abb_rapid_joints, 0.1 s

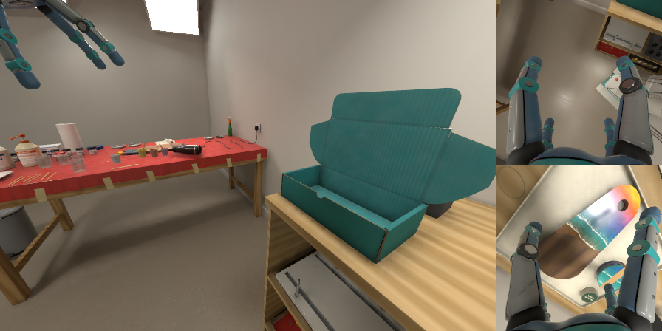R joints 53 111 -104 83 125 -47 -61, 216 -721 75, 0 1 -100, 88 47 0, 126, tips 0 -73 123, 95 0 110, 0 72 123, -95 0 110. L joints 76 65 -42 106 -88 93 -33, 487 235 348, 30 -23 -93, -5 -97 22, 126, tips 0 73 123, 73 0 123, 0 -73 123, -73 0 123. Torso joints 516. Base. Camera 169 -9 299, 93 -9 -35, -10 -100 0
T_ROB_R: MoveAbsJ [53.2,110.7,-103.8,83.3,124.6,-47.3,-60.7], vmax, fine, tool0;
T_ROB_R: g_MoveTo 126.1;
T_ROB_R: Set_thumb [0.0,-72.7,123.2];
T_ROB_R: Set_index [94.9,0.0,109.8];
T_ROB_R: Set_middle [0.0,72.4,123.3];
T_ROB_R: Set_ring [-94.8,0.0,109.9];
T_ROB_L: MoveAbsJ [75.9,64.7,-42.5,105.7,-87.5,93.0,-33.1], vmax, fine, tool0;
T_ROB_L: g_MoveTo 126.1;
T_ROB_L: Set_thumb [0.0,72.8,123.1];
T_ROB_L: Set_index [73.0,0.0,123.0];
T_ROB_L: Set_middle [0.0,-72.8,123.1];
T_ROB_L: Set_ring [-72.8,0.0,123.1];
Set_torso [515.6];
Set_base [0.0,0.0,0.0];

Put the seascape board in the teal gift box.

T_ROB_R: MoveAbsJ [52.8,110.3,-104.1,82.9,125.1,-46.8,-61.3], vmax, fine, tool0;
T_ROB_R: Set_thumb [0.0,-68.6,123.2];
T_ROB_R: Set_index [96.0,0.0,109.1];
T_ROB_R: Set_middle [0.0,68.4,123.3];
T_ROB_R: Set_ring [-95.9,0.0,109.1];
T_ROB_L: Set_thumb [0.0,72.7,123.1];
T_ROB_L: Set_index [72.8,0.0,123.1];
